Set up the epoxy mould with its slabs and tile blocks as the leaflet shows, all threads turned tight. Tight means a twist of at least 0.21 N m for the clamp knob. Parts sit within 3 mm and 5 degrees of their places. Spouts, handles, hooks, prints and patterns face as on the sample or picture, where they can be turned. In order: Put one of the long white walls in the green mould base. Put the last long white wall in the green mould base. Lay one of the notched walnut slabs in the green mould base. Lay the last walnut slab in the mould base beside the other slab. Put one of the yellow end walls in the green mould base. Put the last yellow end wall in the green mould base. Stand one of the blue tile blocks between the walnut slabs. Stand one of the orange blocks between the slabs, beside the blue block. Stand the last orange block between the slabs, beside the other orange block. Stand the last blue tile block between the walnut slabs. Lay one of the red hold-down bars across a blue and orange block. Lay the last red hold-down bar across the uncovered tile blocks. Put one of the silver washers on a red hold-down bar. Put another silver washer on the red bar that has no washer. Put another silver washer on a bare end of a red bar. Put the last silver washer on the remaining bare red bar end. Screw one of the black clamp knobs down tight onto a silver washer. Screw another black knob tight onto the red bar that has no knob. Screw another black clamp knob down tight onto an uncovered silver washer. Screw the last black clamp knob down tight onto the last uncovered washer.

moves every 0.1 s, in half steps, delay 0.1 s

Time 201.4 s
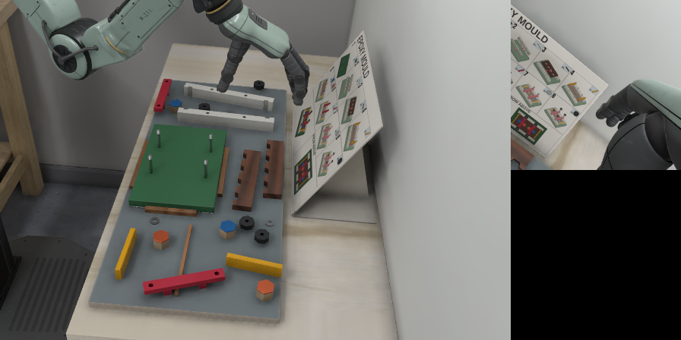C539 R509642479500600500600500499115t519487648i527625649m505626650r484626645e422641504

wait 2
Ri501500500m501500500r500488501
Ri502500500m502500500r500451492
Ri503500500m502500500r502430465
Rm502500500r503440438
Rr504472444
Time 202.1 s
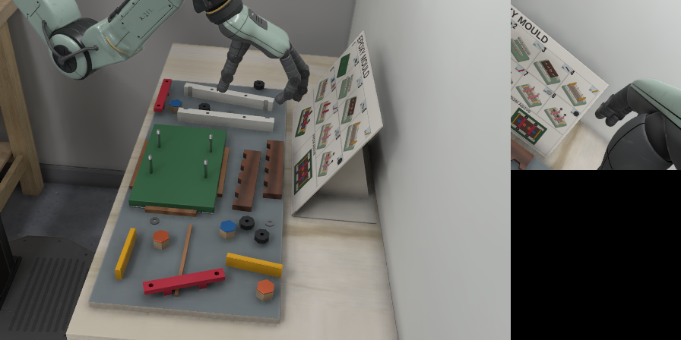C539 R509642479500600500600500499115t519487648i530625649m507626650r484563625e422641504

Rr501494469
hold
hold
B495500500
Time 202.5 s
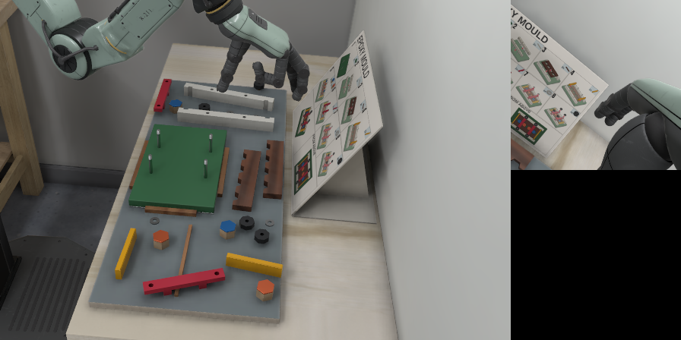C539 R509642479500600500600500499115t519487647i530625649m508626650r487548581e422641504

B484500500
B474500500
B472500500
B479500500
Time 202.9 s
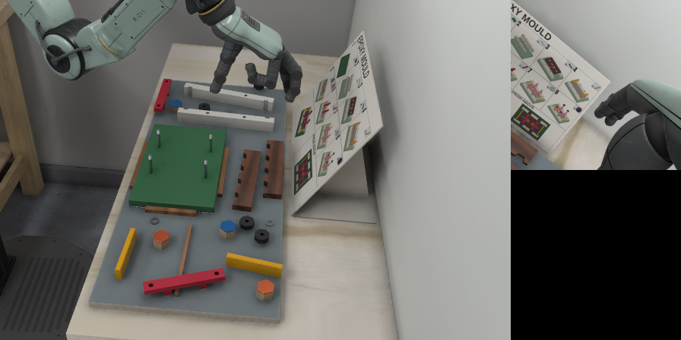C539 R504643479499600500600501499115t519487647i530625649m508626650r486548580e416641504

hold
hold
hold
hold
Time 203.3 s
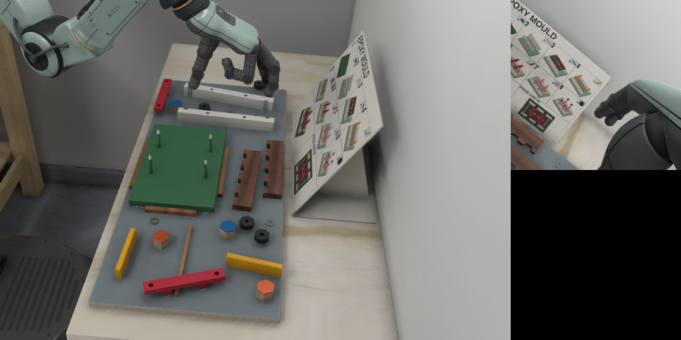C539 R497641479500600500600500499115t519487647i530625649m508626650r486548580e410641504

hold
hold
hold
hold
